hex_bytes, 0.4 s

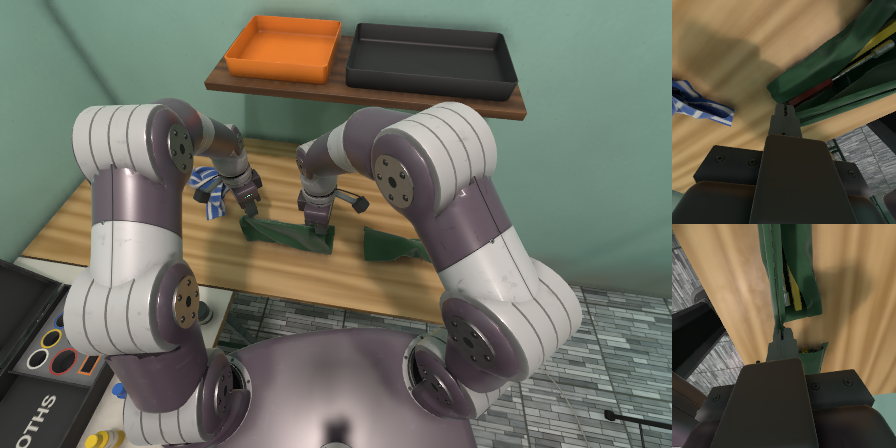R -34 587 382, -1 100 0, 17 0 99, 2. L -220 612 451, 1 100 -1, 56 -1 -83, 2. Base. Head -6 56. Camera 1460, 0 83 56, 100 0 0

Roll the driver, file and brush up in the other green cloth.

8007E3808800800800FFF6DE89F7557F5804B4CFFF800800800800800
